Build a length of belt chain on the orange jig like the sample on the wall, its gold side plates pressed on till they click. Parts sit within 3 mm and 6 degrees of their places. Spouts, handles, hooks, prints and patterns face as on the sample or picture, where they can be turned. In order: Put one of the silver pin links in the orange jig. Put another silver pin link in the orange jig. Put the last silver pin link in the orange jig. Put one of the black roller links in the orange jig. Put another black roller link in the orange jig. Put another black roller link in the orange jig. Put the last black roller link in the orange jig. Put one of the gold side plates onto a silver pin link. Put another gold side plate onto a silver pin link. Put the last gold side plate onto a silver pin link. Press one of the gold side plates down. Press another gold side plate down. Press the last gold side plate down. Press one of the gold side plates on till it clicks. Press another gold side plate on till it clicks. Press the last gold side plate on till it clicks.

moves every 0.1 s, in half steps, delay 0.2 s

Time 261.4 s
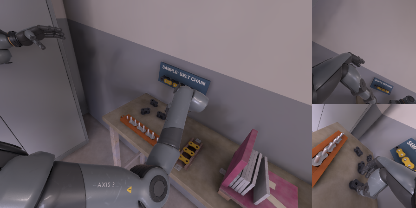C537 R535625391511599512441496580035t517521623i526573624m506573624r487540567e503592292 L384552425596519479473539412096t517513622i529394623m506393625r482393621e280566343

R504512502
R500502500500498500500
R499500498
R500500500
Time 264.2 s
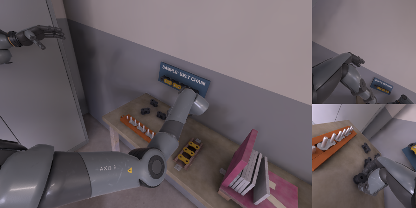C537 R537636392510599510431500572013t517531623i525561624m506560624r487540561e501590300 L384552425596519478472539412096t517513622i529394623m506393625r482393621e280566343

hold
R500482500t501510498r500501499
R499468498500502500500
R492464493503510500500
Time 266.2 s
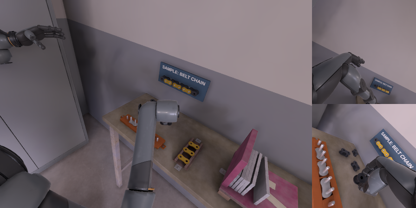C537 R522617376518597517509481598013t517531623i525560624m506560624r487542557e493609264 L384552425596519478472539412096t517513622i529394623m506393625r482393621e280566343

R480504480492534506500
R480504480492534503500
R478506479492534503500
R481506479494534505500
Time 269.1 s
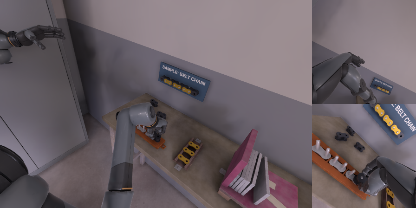C537 R512632365505600494563502578013t517531623i525561624m506560624r487542557e482618266 L384552425596519479472539412096t517513622i529394623m506393625r482393621e280566343

Rt500498500i500502500m500502500
Rt500498500i500502500m500503500
Rt500495500i501507500m500507500r500500502
Rt500493500i501508500m500509500r500499505
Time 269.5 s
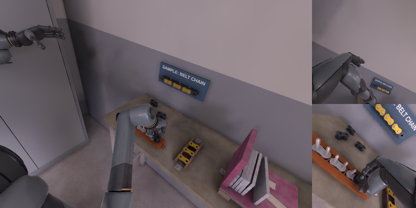C537 R512633365505600494563502578018t517528623i525563625m506562624r487542557e482618266 L384552425596519479472539412096t517513622i529394623m506393625r482393621e280566343

Rt500495500i501507500r500499505
Rr500499506
R500498500m500502500r500500505
R500484500t500499500i500501500r500500504
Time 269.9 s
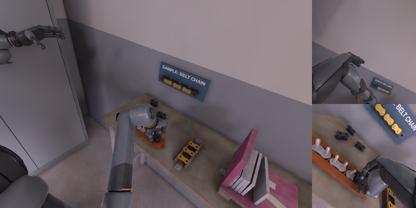C537 R512633365505600494563502578033t517522623i526571625m506571624r487541562e482618266 L384552425596519478472539412096t517513622i529394623m506393625r482393621e280566343

R500466500
R502452509502500499500
R503446520506498498500
R506456533517496492500
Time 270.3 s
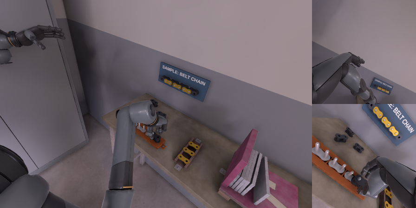C537 R512628365505600494563501578035t516521623i526572625m506572624r487540566e483618267 L384552425596519478472539412096t517513622i529394623m506393625r482393621e280566343

R509470544526494487500
R511480553530492487500
R511486560532492485500
R512496561530492487500
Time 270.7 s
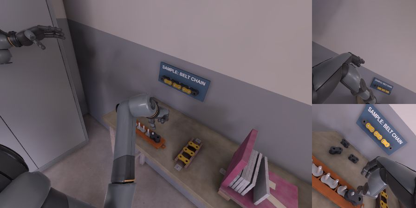C537 R514619376513599512559483579035t516521623i526572625m506573624r487540566e484617271 L384552425596519479472539412096t517513622i529394623m506393625r482393621e280566343

R513504566523492490500
R516514576507492499500
R518524588492492506500
R521528588488492507500
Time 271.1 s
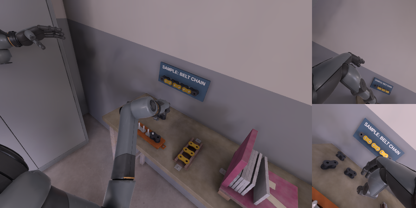C537 R517619389518595527553468578035t516521623i526572625m506573624r487540566e482618274 L384552425596519479472539412096t517513622i529394623m506393625r482393621e280566343

R519530576488494507500
R511530547491496505500
R504526522
R501516507
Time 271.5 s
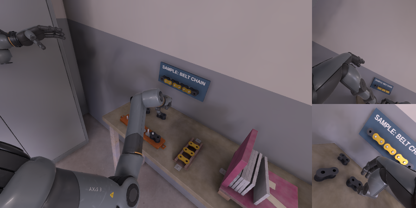C537 R521625406511597519550478583035t516521623i526572625m506573624r487540566e485612291 L384552425596519479473539412096t517513622i529394623m506393625r482393621e280566343

hold
hold
hold
hold
R501506502492500506500
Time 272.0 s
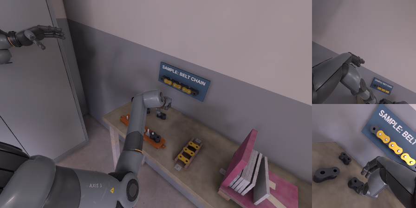C537 R521628408511598518550478584035t516521623i526572625m506573624r487540566e485612294 L384552425596519479472539412096t517513622i529394623m506393625r482393621e280566343

R502516506481500512500
R505520509475498514500
R505522509477498513500
R502522506486500508500
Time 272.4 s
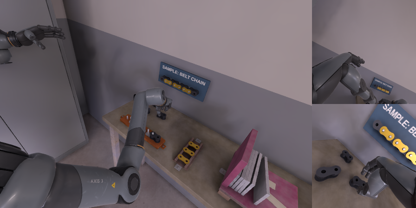C537 R521630408505599510551489585035t516521623i526572625m506573624r487540566e485610297 L384551425596519479472539412096t517513622i529394623m506393625r482393621e280566343

R500520500t500502500i500497500m500498500
R499514498t500505500i500495500m500496500
Rm500496500
Rt500504500i500495500m500496500
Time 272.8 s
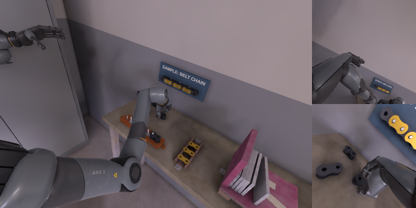C537 R521635409500600501551499586033t516522623i526571625m506571624r487540566e486607303 L384552425596519479472539412096t517513622i529394623m506393625r482393621e280566343

Rt500503500i500495500m500496500
Rt500503500i500495500m500496500
Rt500503500i500495500m500496500
Rt500499500i500500499m500496500
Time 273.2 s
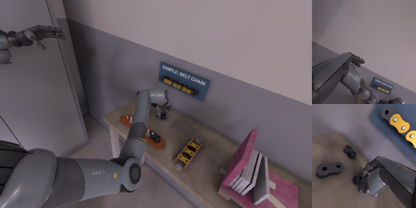C537 R521635409500600501551499586022t517527623i525565625m506566624r487540566e485607303 L384552425596519479472539412096t517513622i529394623m506393625r482393621e280566343

Rt500501500i500498500m500499500
Rt501506499i500497499m500499499
Rt501511498i500494499m500498499r500500497
Rt501513497i499494498m500496498
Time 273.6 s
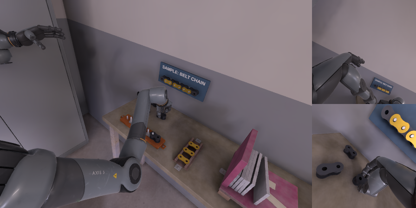C537 R521635409500600501551499586021t516526624i525564625m506564625r487540566e486607303 L384552425596519479472539412096t517513622i529394623m506393625r482393621e280566343

Rr500500497
R500496500i499493498m500494498r500500497
R500484500r500500497
R499470496502500499500r500500497
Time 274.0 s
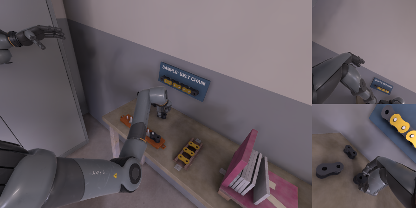C537 R521635409500600501551499586015t516531623i525562624m506563624r487540563e486607303 L384552425596519478472539412096t517513622i529394623m506393625r482393621e280566343

R488456479509502495500m500496499r500500497
R475448458517506492500e506524442
R466444443523506487500r500501498
R462448436526508485500
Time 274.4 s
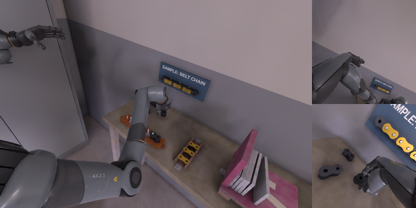C537 R519628406503600506552494585015t516530623i525561624m506562624r487540559e486608300 L384552425596519478472539412096t517513622i529394623m506393625r482393621e280566343

R461460434526508487500
R461472434518508491500t502510497r500501499
R460486432498508504500
R458498434481508515500
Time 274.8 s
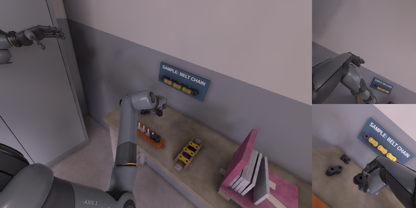C537 R511618393514596524555473579015t516530623i525561624m506562624r487541558e484615283 L384552425596519478472539412096t517513622i529394623m506393625r482393621e280566343

R461510437475508517500
R466516443475508517500
R478522462481506512500
R489522483
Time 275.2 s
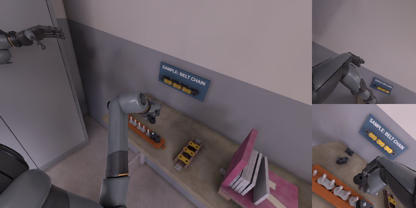C537 R503618378506599512561487578014t517531623i525561624m506562624r487542557e481619275 L384552425596519478472539412096t517513622i529394623m506393625r482393621e280566343

R495514494497500502500
R499504498498500501500
hold
hold
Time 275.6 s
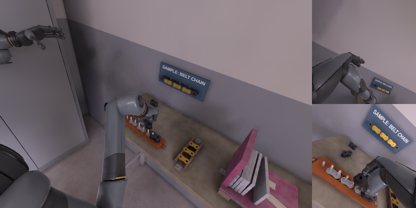C537 R500622374502600506563494577014t517531623i525561624m506562624r487542557e479620274 L384552425596519478472539412096t517513622i529394623m506393625r482393621e280566343

R500504500491508507500
R500510503485514514500
R498512504489510511500
R498514501494504505500
R499514498498502501500
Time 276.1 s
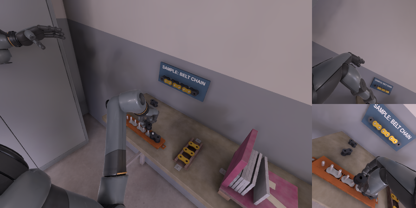C537 R500623374497600500568502574014t517531623i525561624m506562624r487542557e479619278 L384552425596519479472539412096t517513622i529394623m506393625r482393621e280566343

R500512497
R502508499
hold
hold
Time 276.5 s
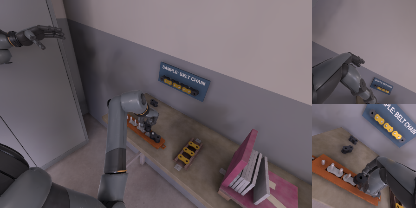C537 R500626374495600498569505572014t517531623i525561624m506562624r487542557e478620278 L384552425596519479472539412096t517513622i529394623m506393625r482393621e280566343

hold
R500510500500498500500
R500522500
R500526500500498500500
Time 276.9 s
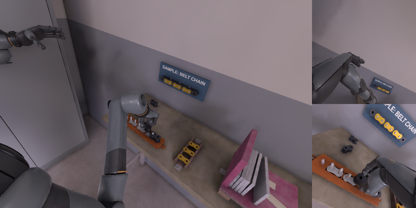C537 R500627374495600498569505572014t517531623i525561624m506562624r487542557e478620278 L384552425596519479472539412096t517513622i529394623m506393625r482393621e280566343

R500522500t501507498i500496499m500497499
R500514500t500502500i500499500m500499500
Rt500499500i500501500m500501500
Rt500499500i500501500m500501500
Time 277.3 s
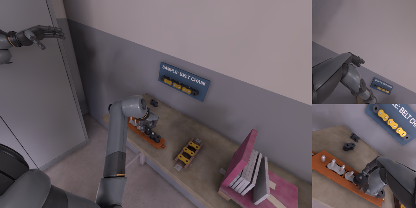C537 R500632374495600497568505573015t517530623i525561624m506562624r487542557e477621276 L384552425596519479472539412096t517513622i529394623m506393625r482393621e280566343

Rt500499500i500502500m500502500
Rt500498500i500502500m500503500
Rt500494500i501507500m500507500r500499501
Rt501493500i501508500m500507500r500499505
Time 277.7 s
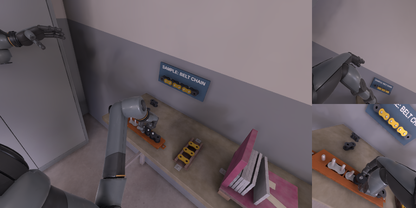C537 R500633374495600498568505573019t516528623i525564625m506564624r487542557e477621276 L384552425596519479472539412096t517513622i529394623m506393625r482393621e280566343

Rt501495500r500499505
Rm500503500r500499506
R500498500r500499505
R500484500i500501500
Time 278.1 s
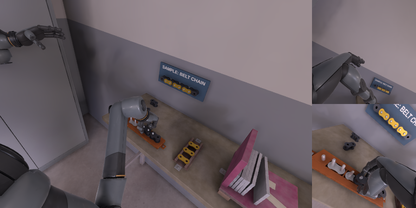C537 R500633374495600498568505573033t517522623i526572625m506571624r487541562e477621276 L384552425596519479472539412096t517513622i529394623m506393625r482393621e280566343

R500468500r500500502
R499462508502494496500r500500501
R498464517507486492500
R497472525513478490500
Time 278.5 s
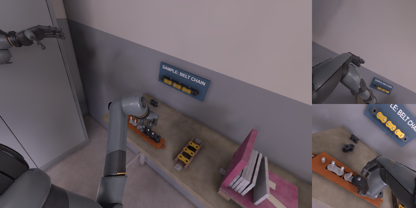C537 R500628375495600498568505574035t517521623i526573625m506572624r487540566e478620277 L384552425596519479472539412096t517513622i529394623m506393625r482393621e280566343

R495480532516472488500
R494484535516470485500
R496484536516470485500
R497486535517470486500
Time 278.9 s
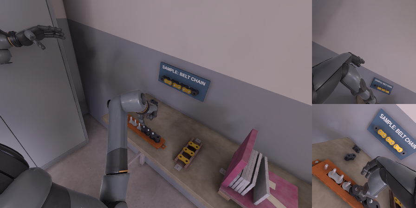C537 R499622381504600507553492584035t517521623i526573625m506572624r487540566e480619278 L384552425596519479472539412096t517513622i529394623m506393625r482393621e280566343

R497488535517470486500
R497492535517470486500
R496496536516470488500
R497500538507468489500
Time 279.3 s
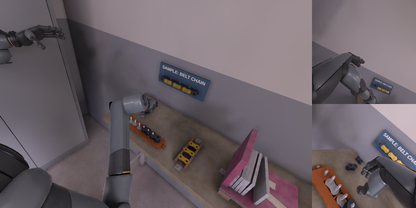C537 R499619391512597523528475593035t517521623i526573625m506572624r487540566e484617276 L384552425596519479472539412096t517513622i529394623m506393625r482393621e280566343

R498502542499466493500
R499506544493466495500
R497510545492464496500
R497514545492464496500
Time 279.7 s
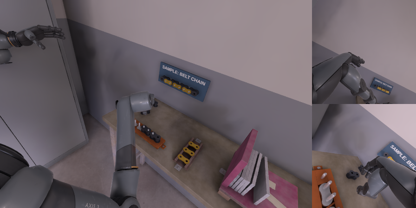C537 R498619399512596527505472596035t517521623i526573625m506572624r487540566e488613278 L384552425596519479473539412096t517513622i529394623m506393625r482393621e280566343

R497516545491466495500
R497518545491466495500
R498518542492466496500
R496522531493476498500
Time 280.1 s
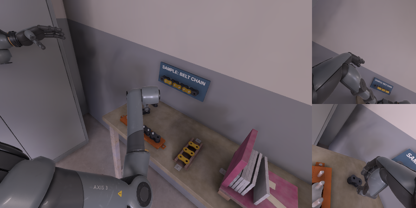C537 R497623409509597523478480595035t517521623i526573625m506572624r487540566e494606288 L384552425596519479473539412096t517513622i529394623m506393625r482393621e280566343

R498522517496488498500
R499514506
R500504500500498500500
hold
